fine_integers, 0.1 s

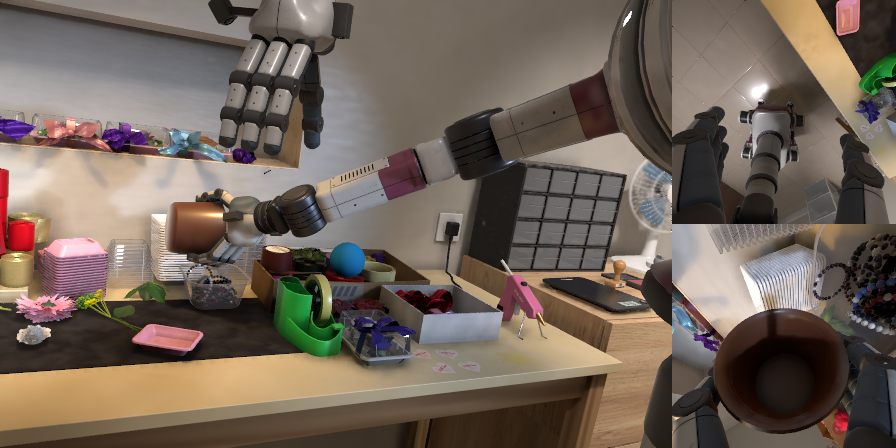R 784 -455 155, 92 -14 -35, -30 32 -90, 99, tips 0 -61 145, 23 58 146, 0 56 147, -23 54 146. L 456 -67 383, 0 0 -100, 0 -100 0, 126, tips 0 76 145, 23 -74 147, 0 -74 147, -23 -74 147. Camera 213 461 413, 31 -93 -20, -93 -34 14
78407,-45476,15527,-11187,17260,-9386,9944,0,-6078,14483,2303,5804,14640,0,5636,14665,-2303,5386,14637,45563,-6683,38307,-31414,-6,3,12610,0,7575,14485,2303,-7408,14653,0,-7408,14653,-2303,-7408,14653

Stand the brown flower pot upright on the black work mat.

77716,-44971,16084,-13663,16287,-11453,8439,0,-4401,14630,2303,4742,14756,0,4544,14759,-2303,4430,14677,45538,-6667,38325,-31417,-6,-3,12610,0,7575,14485,2303,-7408,14653,0,-7408,14653,-2303,-7408,14653
